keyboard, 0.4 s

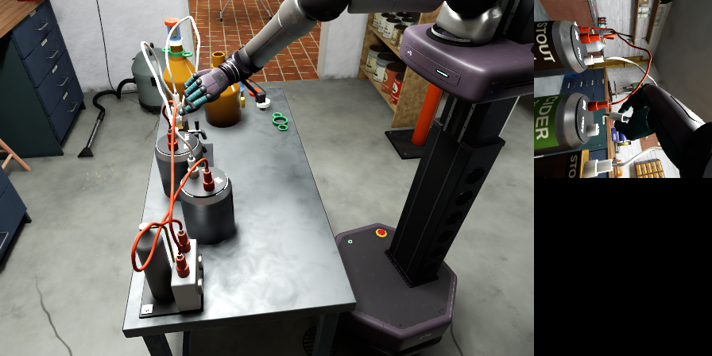R -207 482 823, -81 55 -20, -7 -43 -90, 5, tips 15 33 124, 17 60 125, 7 46 63, -10 44 55, -22 42 50. Base. Camera 726, 0 65 76, 100 0 0

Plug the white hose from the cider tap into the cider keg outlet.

> a23 f3 w4 i14 q8 j1 x5
